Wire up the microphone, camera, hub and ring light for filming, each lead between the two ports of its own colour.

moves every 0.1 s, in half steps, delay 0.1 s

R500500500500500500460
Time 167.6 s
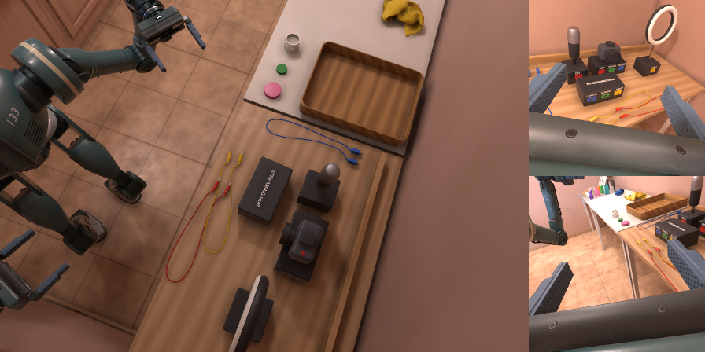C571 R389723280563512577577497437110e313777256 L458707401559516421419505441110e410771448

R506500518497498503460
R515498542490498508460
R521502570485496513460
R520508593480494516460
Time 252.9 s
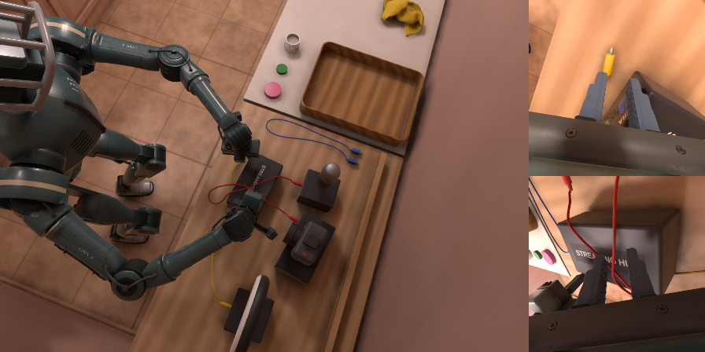C571 R508770324522582553469557424023e431747265 L498784366506599515599495490025e446733415

L490504510505500507500
L489502512504500509500
L490506510504500509500
L495518505503500505500
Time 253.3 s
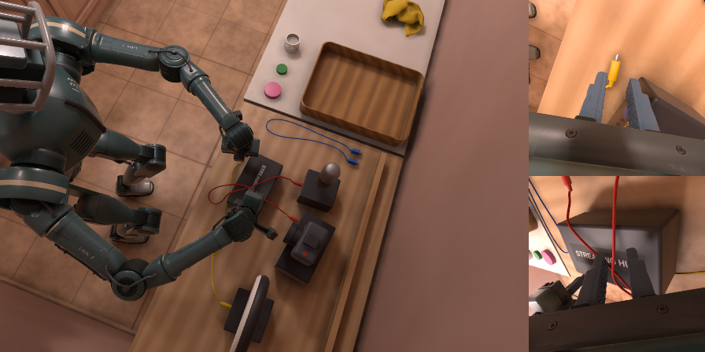C571 R508771324522582553469557424023e431747265 L496784368502599517599500490024e446733415

L498532500
L498542500
L500542500
L500534500
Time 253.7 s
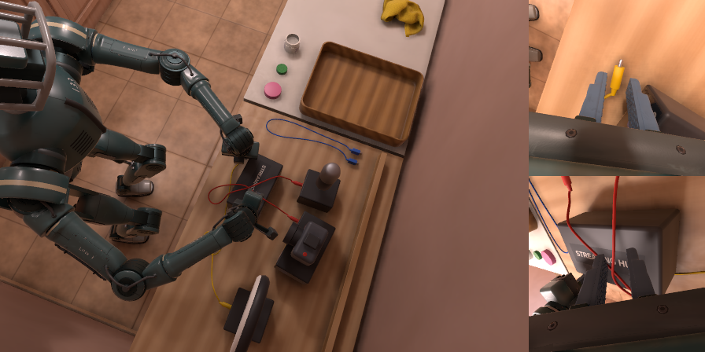C571 R508771324522582553468557424023e431747265 L496792368500598518599502490024e446737414

L500528500
L500522500
L500518500
L500520500
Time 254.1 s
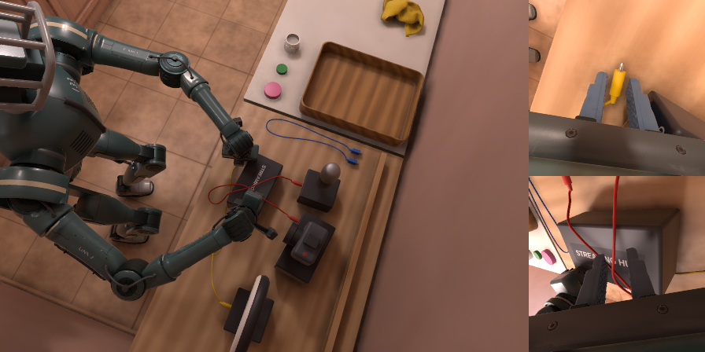C571 R508770324522582553469557424023e431747265 L496795368501598518599501490024e445738414

hold
hold
R502502500500500500477 L500520500500500502477
hold
R502502498
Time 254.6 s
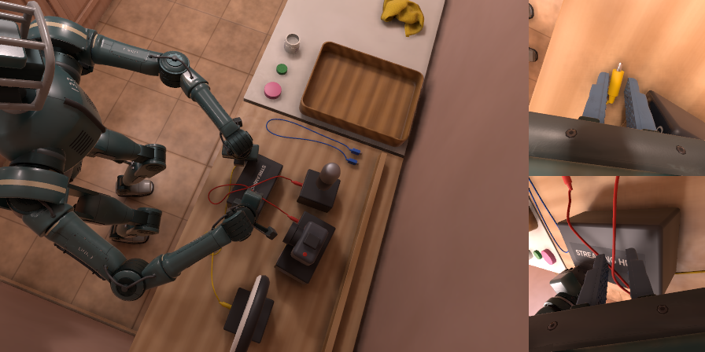C571 R508770324522582553469557424017e431747265 L497795368502598518600499490016e445738414

hold
hold
R502502500
R499502494500502500500 L489508502
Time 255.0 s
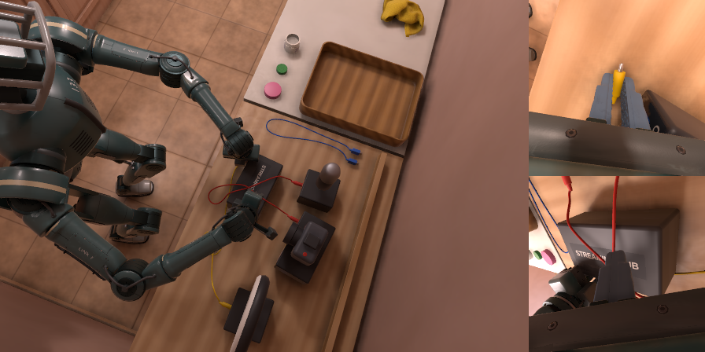C571 R508770324522582553469557424000e431747264 L497795368502598517600499490011e446738414

R491504484500508500500 L485486503502504502500
R490502481500508500500 L487474501500512498500
L490474500500522492500
R498500498 L488488497501530488500
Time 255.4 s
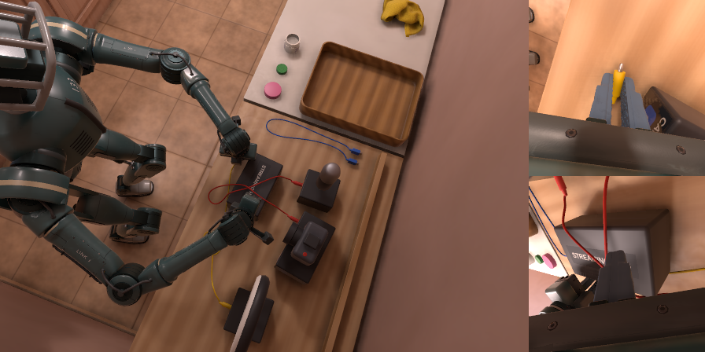C571 R507771321524582552466557426000e428747262 L494791368506598517598497481011e446737418

L488496497499534485500
L487494495499536487500
L486494497499536487500
L487494495499536485500
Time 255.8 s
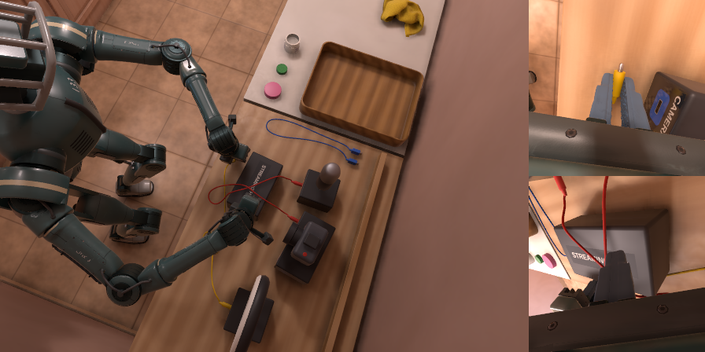C571 R507771321524582552466557426000e428747262 L491790367520597514589488457011e446737426

L489494495499534485500
L490494491499534487500
L490498490501534488500
L493500486501536486500
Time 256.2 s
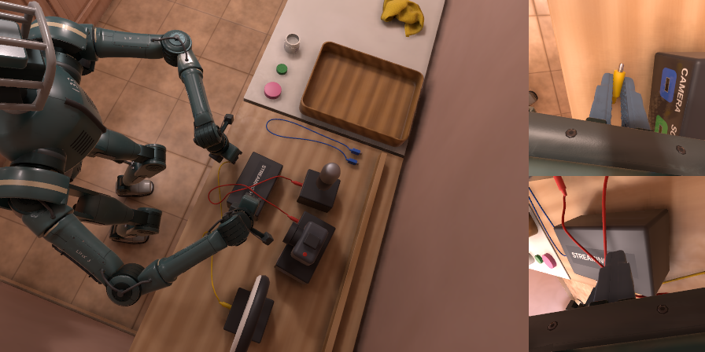C571 R507771321524582552466557426000e428747262 L489789365531595508576480438011e446736431

L494500482499536485500
L496498481497534485500
L496500481499534485500
L494500480499536485500
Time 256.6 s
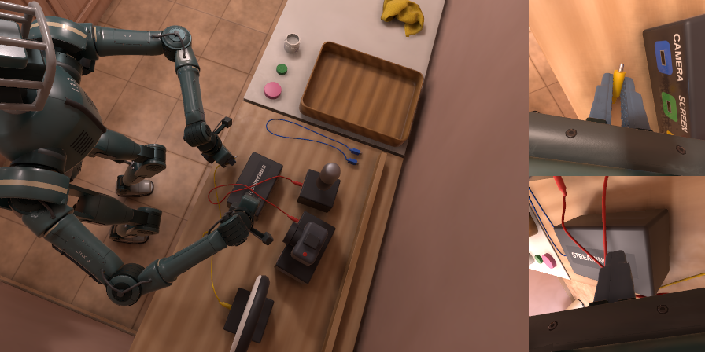C571 R507771321524582552466557426000e428747262 L488789361544590497552472419011e446736436

L494500480499536487500
L494500482499534487500
L494500480499534485500
L492500480499536485500
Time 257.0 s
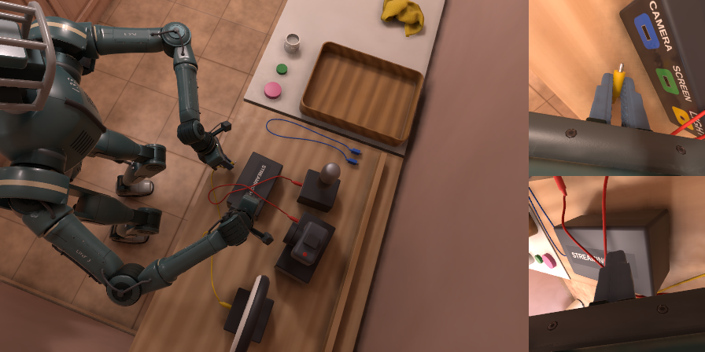C571 R507771321524582552466557426000e428747262 L487789358550586486530468410011e445736438

L492500480499536485500
L492500480499534485500
L492500480499534487500
L492500480499534487500
